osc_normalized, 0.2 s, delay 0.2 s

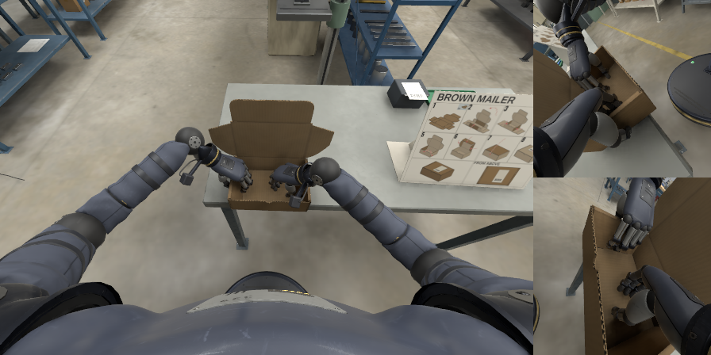R 445 -52 818, 0 0 -100, 60 80 0, 31, tips 15 24 125, 21 69 126, 4 70 125, -12 70 122, -27 72 109. L 451 104 829, -1 2 -100, 15 99 2, 26, tips 16 -30 123, 21 -71 125, 4 -70 124, -13 -67 122, -27 -69 109. Base. Head 0 59. Camera 116 -1 1440, 52 0 -85, 0 -100 0

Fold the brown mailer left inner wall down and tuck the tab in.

[0.000, 0.000, 0.000, 0.000, 0.000, 0.000, 0.34, 0.006, 0.001, -0.006, 0.000, 0.000, 0.000, 0.000, 0.000, 0.000, 0.000, 0.000, 0.000, 0.000, 0.000, 0.000, 0.004, 0.014, -0.001, 0.013, 0.003, -0.001, 0.81, 0.005, -0.020, -0.001, 0.002, 0.018, -0.001, 0.000, 0.000, 0.000, 0.006, 0.009, -0.005, 0.000, 0.000, 0.000, 0.000, 0.000, 0.000, 0.000, 0.000]
